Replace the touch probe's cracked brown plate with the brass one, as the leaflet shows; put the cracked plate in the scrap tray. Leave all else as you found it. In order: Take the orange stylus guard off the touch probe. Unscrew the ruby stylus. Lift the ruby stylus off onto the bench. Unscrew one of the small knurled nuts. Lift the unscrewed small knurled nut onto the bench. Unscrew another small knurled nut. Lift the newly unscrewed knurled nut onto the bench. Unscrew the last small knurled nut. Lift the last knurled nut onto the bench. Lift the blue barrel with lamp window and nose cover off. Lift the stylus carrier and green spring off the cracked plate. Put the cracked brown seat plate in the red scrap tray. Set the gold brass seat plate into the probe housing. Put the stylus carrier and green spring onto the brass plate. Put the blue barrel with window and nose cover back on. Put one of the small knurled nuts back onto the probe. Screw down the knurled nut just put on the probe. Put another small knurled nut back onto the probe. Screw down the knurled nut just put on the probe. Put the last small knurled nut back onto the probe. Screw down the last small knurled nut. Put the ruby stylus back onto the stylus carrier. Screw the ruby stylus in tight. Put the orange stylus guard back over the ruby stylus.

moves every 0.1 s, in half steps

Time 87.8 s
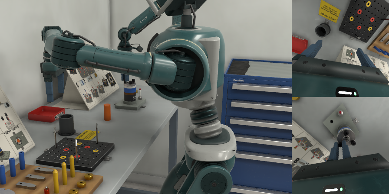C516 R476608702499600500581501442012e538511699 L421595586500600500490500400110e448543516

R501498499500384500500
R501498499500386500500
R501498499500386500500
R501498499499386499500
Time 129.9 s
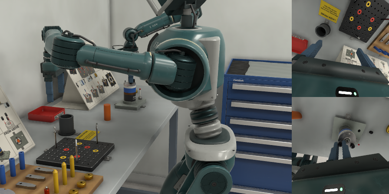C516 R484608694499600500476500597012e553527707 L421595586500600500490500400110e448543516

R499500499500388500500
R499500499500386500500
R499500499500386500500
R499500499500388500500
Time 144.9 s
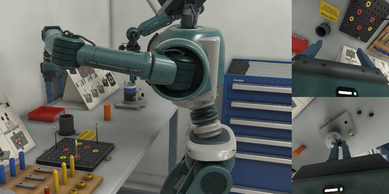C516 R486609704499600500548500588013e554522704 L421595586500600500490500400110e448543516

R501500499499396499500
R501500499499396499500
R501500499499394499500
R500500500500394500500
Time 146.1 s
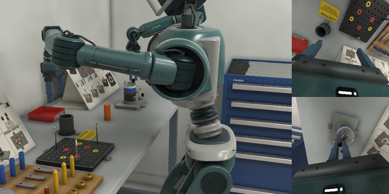C516 R486609704499600500403499476013e558532707 L421595586500600500490500400110e448543516

R500500500500396500500
R500500500500394500500
R499500499500394500500
R499500499499402499510
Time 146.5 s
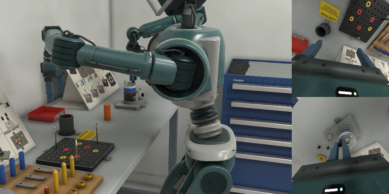C516 R486609704499600500446499416013e559533708 L421595586500600500490500400110e448543516

R499500499499438499500
R500500500500476500500
hold
R501500501500508500500
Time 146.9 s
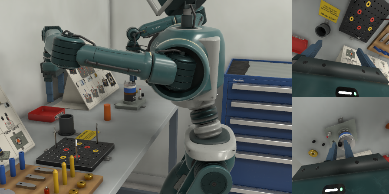C516 R486609703499600499463499407023e559534708 L421595586500600500490500400110e448543516

R500500500500544500500
R500500500500582500500e500500500
R500500500500600500500
R500500500500604500500
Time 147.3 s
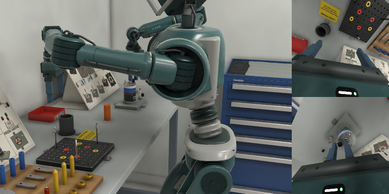C516 R486609704499600499418499443023e559534708 L421595586500600500490500400110e448543516

R500500500500606500500
R500500500500606500500
R500500500500604500500
R500500500500604500500
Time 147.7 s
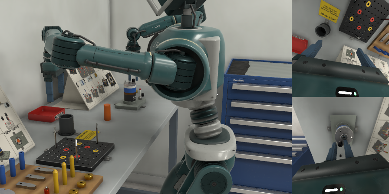C516 R486609704499600500401499516023e558531707 L421595586500600500490500400110e448543516

R500500500500606500500
R500500500500606500500
R500500500500606500500
R500500500500606500500
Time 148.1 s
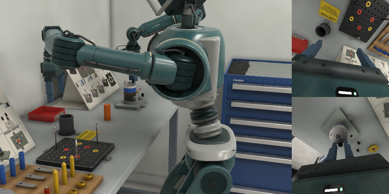C516 R486609704499600499441500581023e557529706 L421595586500600500490500400110e448543516

R500500500500606500500
R500500500500606500500
R500500500501606499500
R500500500501604499500
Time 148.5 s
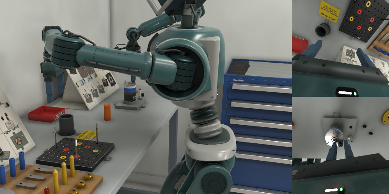C516 R486609703500600500514500599023e555525705 L421595586500600500490500400110e448543516

R500500500500606500500
R500500500501606501500
R500500500501604501500
R501500499500604500500
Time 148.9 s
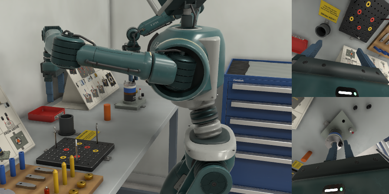C516 R486609704499600500579501562023e554521704 L421595586500600500490500400110e448543516

R501500499500606500500
R500500500500606500500
R500500500500606500500
R500500500500606500500
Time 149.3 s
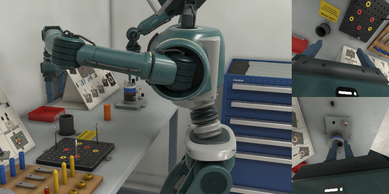C516 R486609704499600500599501488023e551516701 L421595586500600500490500400110e448543516

R500500500500606500500
R500500500500604500500
R500500500500606500500
R500498500500598500500
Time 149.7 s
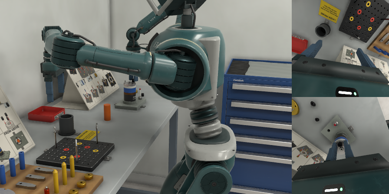C516 R486609704499600500563501423023e546509698 L421595586500600500490500400110e448543516

R500498500499562499500
hold
hold
hold
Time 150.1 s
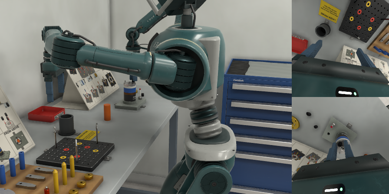C516 R486608704499600499548500412023e544507696 L421595586500600500490500400110e448543516

R500500500500500500477
hold
hold
hold
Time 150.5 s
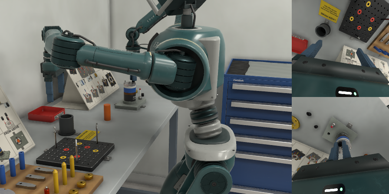C516 R486608704499600499548500412013e544507696 L421595586500600500490500400110e448543516

R501502499500492500500
R501502499500456500500
R501502499500418500500
R501502499500400500500
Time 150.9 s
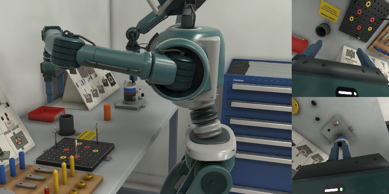C516 R486608704499600500578500437013e546510698 L421595586500600500490500400110e448543516

R501502499500394500500e528538523
R501500499499392501500
R501500499499394501500
R501500499500394500500
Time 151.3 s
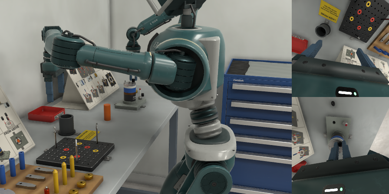C516 R486608704499600500600501509013e552517702 L421595586500600500490500400110e448543516

R501500499500394500500
R501500499500394500500
R500500500500394500500
R500500500500394500500
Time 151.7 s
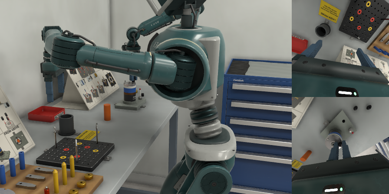C516 R486608704499600500564501577013e554522704 L421595586500600500490500400110e448543516

R500500500500394500500
R500500500500396500500
R500500500500394500500
R500500500500394500500
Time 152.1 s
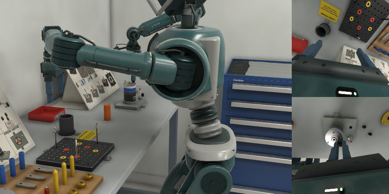C516 R486608704499600500493500600013e556525705 L421595586500600500490500400110e448543516

R500500500500394500500
R499500499499394499500
R499500499499396499500
R499500499500396500500
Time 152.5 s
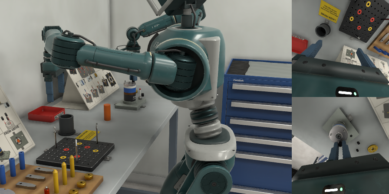C516 R486608704499600500425500567013e557529706 L421595586500600500490500400110e448543516

R499500499499394501500
R499500499499394501500
R499500499500394500500
R499500499500394500500e506518506
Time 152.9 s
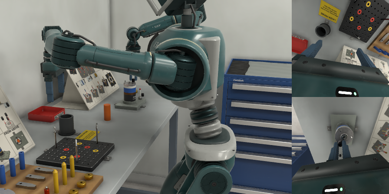C516 R486608704499600500400499495013e558531707 L421595586500600500490500400110e448543516

R499500499500394500500
R499500499499394499500
R499500499499394499500
R499500499500394500500
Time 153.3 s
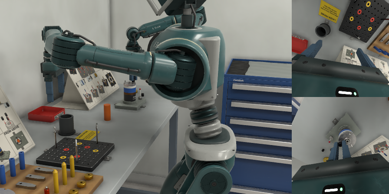C516 R486608704499600500432499427013e558534708 L421595586500600500490500400110e448543516

R500500500500402500510
R500500500500438500500
R500500500500476500500
R500500500
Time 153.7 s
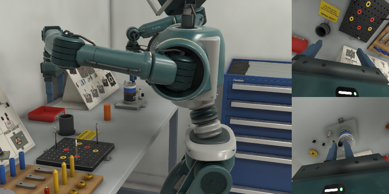C516 R486608704499600500464500407023e559535708 L421595586500600500490500400110e448543516

R500500500500508500500
R500500500500544500500
R500500500500582500500
R500500500500602500500
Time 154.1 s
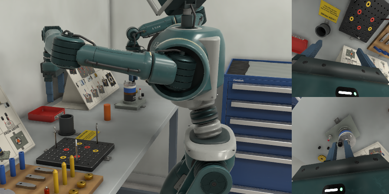C516 R486608703499600500431499428023e558534708 L421595586500600500490500400110e448543516

R500500500500606500500
R500500500500606500500
R500500500500606500500e499496499
R500500500500606500500
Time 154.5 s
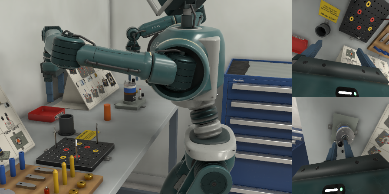C516 R486608704499600500400499498023e558532708 L421595586500600500490500400110e448543516

R500500500500604500500
R500500500501604501500
R500500500501606501500
R501500499500606500500
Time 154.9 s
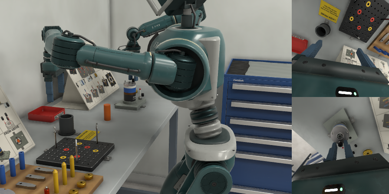C516 R486608704499600500427499568023e557530707 L421595586500600500490500400110e448543516

R500500500500606500500
R500500500500604500500
R500500500500606500500
R500500500500606500500
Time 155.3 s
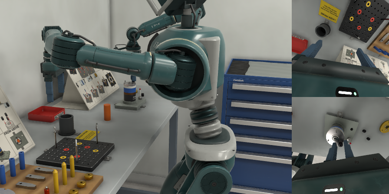C516 R486608704499600500495500600023e556527706 L421595586500600500490500400110e448543516

R500500500500606500500
R500500500500606500500
R501500501500604500500
R500500500500604500500
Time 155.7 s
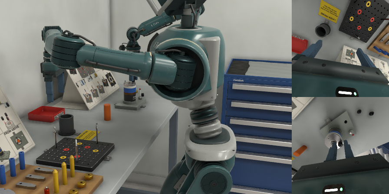C516 R486609704499600499566501575023e555523704 L421595586500600500490500400110e448543516

R500500500500606500500
R500500500501606499500
R501500499500604500500
R500500500500604500500
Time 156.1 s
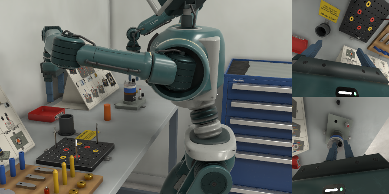C516 R486609704499600499600501508023e552518702 L421595586500600500490500400110e448543516

R500500500500606500500
R500500500500606500500
R501500499500606500500
R500500500500606500500
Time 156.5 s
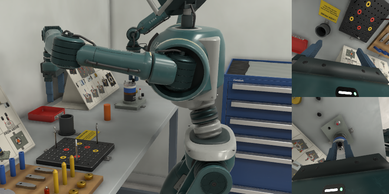C516 R486608704499600500577501436023e549512699 L421595586500600500490500400110e448543516

R500500500500598500500
R500500500500562500500
hold
R500500500499504499500
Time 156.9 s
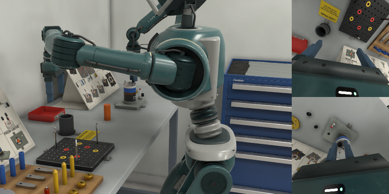C516 R486609704499600500548500412023e545507696 L421595586500600500490500400110e448543516

hold
hold
R500500500500498500477
hold
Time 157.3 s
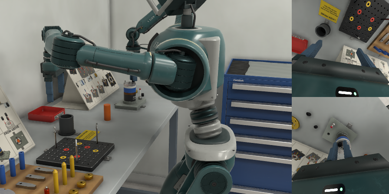C516 R486609704499600499548500412014e545508696 L421595586500600500490500400110e448543516

hold
hold
R501500499500494500500
R501500499500458500500e517518511
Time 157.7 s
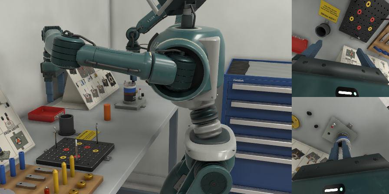C516 R486609704499600500552500415012e545508696 L421595586500600500490500400110e448543516

R501500499500418500500
R501500499500398500500
R501500499500394500500
R501500499499392501500
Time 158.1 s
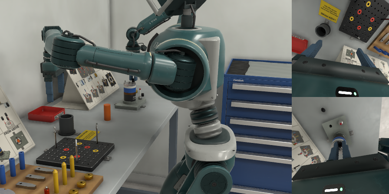C516 R486608704499600500596501472012e550514700 L421595586500600500490500400110e448543516

R501500499499394501500
R501500499500394500500
R501500499500394500500
R501498499500394500500
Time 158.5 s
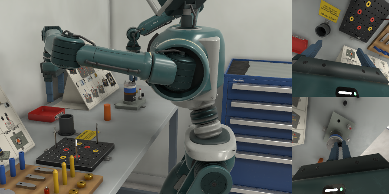C516 R486608704499600500589501546012e553520703 L421595586500600500490500400110e448543516

R501498499500394500500
R501498499500394500500
R501498499500394500500
R501498499500394500500
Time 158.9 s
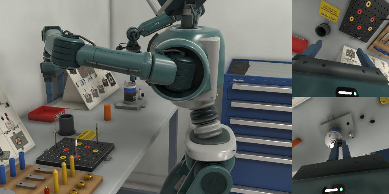C516 R486608704499600500531501595012e555524705 L421595586500600500490500400110e448543516

R501498499500394500500
R501498499500394500500
R501498499500394500500
R501498499500394500500
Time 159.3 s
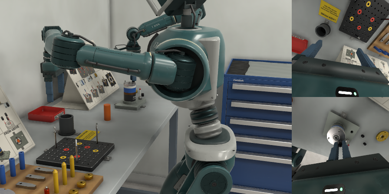C516 R486608704499600500456500590012e557527706 L421595586500600500490500400110e448543516

R501498499500394500500
R500498500500394500500
R500498500500396500500
R500498500500396500500
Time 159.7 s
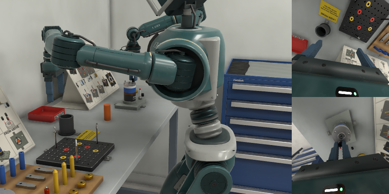C516 R486608704499600500406499533012e558530707 L421595586500600500490500400110e448543516

R500498500500396500500
R500498500500394500500
R500498500500394500500e503518506
R500498500500394500500
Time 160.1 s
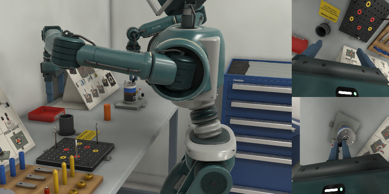C516 R486608704499600500409499458012e559533708 L421595586500600500490500400110e448543516

R500498500500394500500
R500498500500394500500
R500498500500402500510
R500498500500438500500
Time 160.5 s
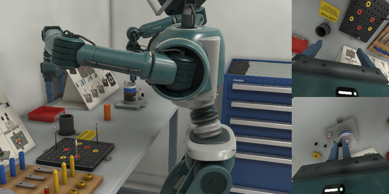C516 R486608704499600500459499409018e559535708 L421595586500600500490500400110e448543516

hold
hold
R499502499500508500500
R500500500500542500500
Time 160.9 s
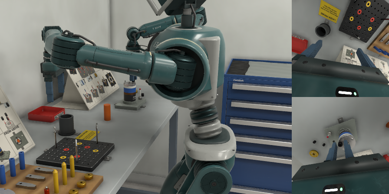C516 R486608703499600500458499409022e559535708 L421595586500600500490500400110e448543516

R500500500500582500500
R500500500500602500500
R500500500500604500500
R500500500500604500500
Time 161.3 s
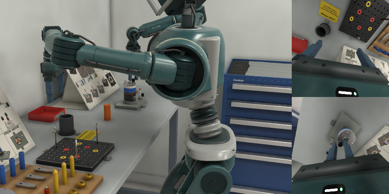C516 R486608704499600500408499460022e558533708 L421595586500600500490500400110e448543516

R500500500500606500500
R501500499500606500500
R500500500500606500500
R500500500500604500500e499496499
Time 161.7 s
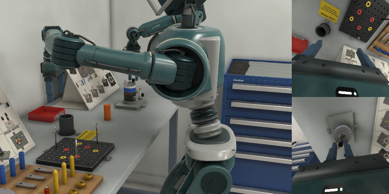C516 R486608703499600500406499535022e558531707 L421595586500600500490500400110e448543516

R500500500500606500500
R500500500500606500500
R500500500500606500500
R500500500500606500500
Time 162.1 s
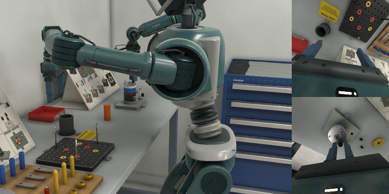C516 R486608703499600499458500591022e557529707 L421595586500600500490500400110e448543516

R500500500500604500500
R500500500500604500500
R500500500501606499500
R500500500501606499500
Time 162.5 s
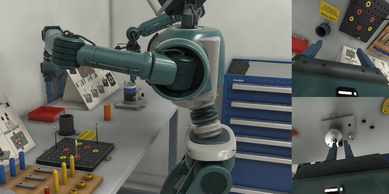C516 R486608703500600500533501595022e556526705 L421595586500600500490500400110e448543516

R500500500500606500500
R501500501500606500500
R500500500501604501500
R500500500500606500500
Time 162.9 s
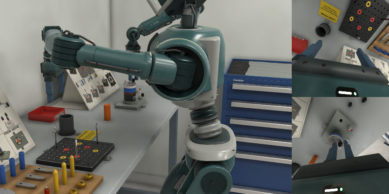C516 R486608704499600500589501545022e554521704 L421595586500600500490500400110e448543516

R501500499500606500500
R500500500500606500500
R500500500501604499500
R500500500500604500500
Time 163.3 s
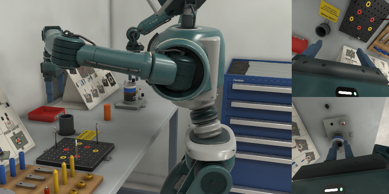C516 R486608704499600500595501470022e551516701 L421595586500600500490500400110e448543516

R500500500500606500500
R501500499500606500500
R501500499500598500500
R500500500500562500500
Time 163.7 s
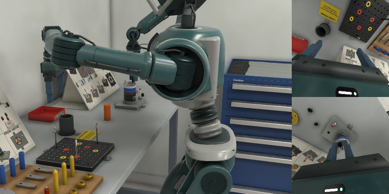C516 R486608704499600500552500414022e547509697 L421595586500600500490500400110e448543516

hold
hold
R500500500500500500500
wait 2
R500500500500500500478
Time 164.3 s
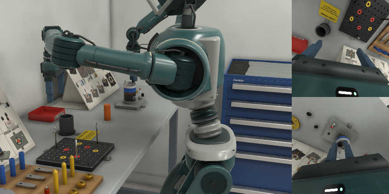C516 R486608704499600500548500412022e546508697 L421595586500600500490500400110e448543516

hold
hold
hold
R501500499499492499500
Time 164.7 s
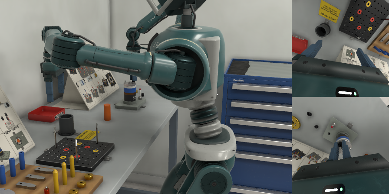C516 R486608704499600500548501412012e546508697 L421595586500600500490500400110e448543516

R501500499499456499500
R501500499500418500500
R501500499500398500500
R501500499499394499500
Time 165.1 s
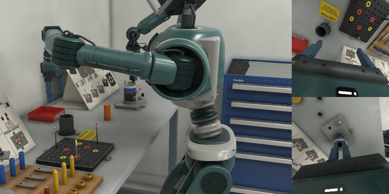C516 R486608704499600500589501454012e549513699 L421595586500600500490500400110e448543516

R501500499499394499500
R501500499500396500500
R501500499500396500500
R501500499499394499500e517532514
